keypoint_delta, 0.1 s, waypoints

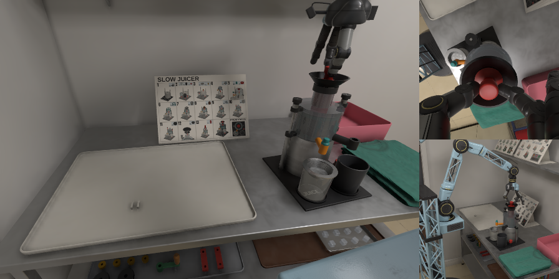R 359 124 640, 1 100 1, 24 -1 97, 26, tips 0 -27 175, 30 105 172, 0 23 177, -30 95 176. Camera 500, 1 51 86, 100 -1 0

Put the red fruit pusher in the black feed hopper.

R500501500504500514497500486t500499500i500501500m500499500r500500500
